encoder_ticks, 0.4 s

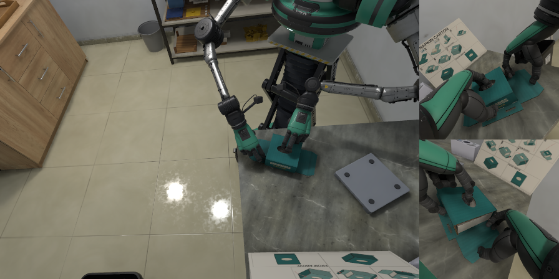R joints 54 22 -81 78 80 -40 -5, 436 80 18, -24 21 -95, 57 82 3, 50, tips 18 16 124, 24 81 125, 7 83 124, -10 41 64, -21 39 58. L joints 26 55 -74 131 -13 -83 103, 363 157 52, 26 -4 -96, -90 -36 -23, 40, tips 15 -22 124, 24 -75 125, 7 -79 125, -10 -41 59, -21 -41 54. Torso joints 416. Base. Camera 854 318 834, -35 -43 -83, -65 75 -12
2658,2300,1131,2934,2961,1596,1987,50,18,16,124,24,81,125,7,83,124,-10,41,64,-21,39,58,2341,2678,1210,3534,1905,1104,3219,40,15,-22,124,24,-75,125,7,-79,125,-10,-41,59,-21,-41,54,416,0,0,2048

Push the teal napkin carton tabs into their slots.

2652,2293,1127,2917,2966,1593,1974,55,15,12,125,23,81,125,6,81,125,-10,41,64,-21,39,59,2342,2679,1210,3532,1906,1107,3218,41,15,-23,124,24,-76,125,7,-80,125,-10,-41,59,-21,-41,54,415,0,0,2048
